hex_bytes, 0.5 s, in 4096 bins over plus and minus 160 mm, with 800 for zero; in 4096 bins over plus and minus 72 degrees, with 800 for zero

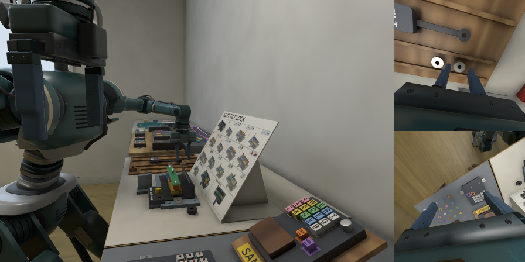R -157 35 304, 0 100 0, 9 0 100, 110. L -61 283 1088, 1 100 1, 98 -1 22, 40. Base. Camera 332, 0 15 99, 100 -1 0

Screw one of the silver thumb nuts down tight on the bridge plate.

8008008008008008000007F980784E800800800A38800800800
